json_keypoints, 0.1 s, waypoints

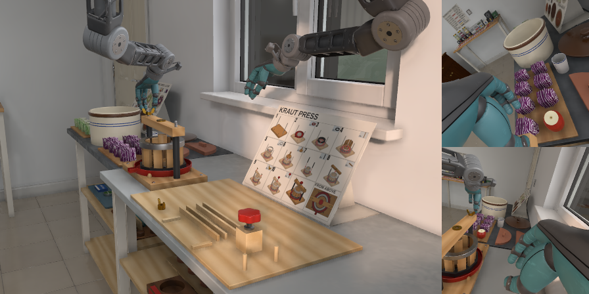R 399 -67 313, -3 45 -89, 87 45 20, 20, tips 15 29 124, 23 64 125, 6 64 126, -10 40 66. L 582 353 232, 0 1 -100, -55 -84 -1, 45, tips 16 -19 124, 24 -79 126, 6 -79 125, -10 -40 66. Base. Camera -1045 -234 466, 96 18 -22, 18 -98 0
{"right": {"points": [402.5, -120.9, 419.6, 381.8, -75.8, 308.6, 416.6, -58.0, 316.5], "thumb": [15.0, 29.3, 124.4], "index": [23.2, 63.8, 125.4], "middle": [6.1, 64.4, 125.5], "ring": [-9.9, 40.2, 65.9]}, "left": {"points": [582.5, 352.4, 351.9, 564.7, 326.2, 231.7, 600.3, 380.6, 232.1], "thumb": [15.8, -19.3, 123.7], "index": [24.1, -79.5, 125.6], "middle": [6.4, -79.0, 125.3], "ring": [-10.0, -40.4, 66.0]}, "base": [0.0, 0.0, 0.000]}

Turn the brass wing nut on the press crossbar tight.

{"right": {"points": [402.0, -120.4, 419.0, 381.0, -75.8, 307.7, 416.6, -57.6, 315.8], "thumb": [14.9, 29.0, 124.3], "index": [23.5, 63.2, 125.1], "middle": [6.1, 64.6, 125.6], "ring": [-9.9, 40.2, 66.0]}, "left": {"points": [560.3, 347.3, 350.9, 540.7, 319.1, 230.7, 579.4, 377.3, 231.1], "thumb": [16.7, -14.9, 124.6], "index": [24.1, -79.7, 125.6], "middle": [5.9, -79.1, 125.9], "ring": [-10.0, -40.8, 65.6]}, "base": [-0.4, -0.5, 0.000]}
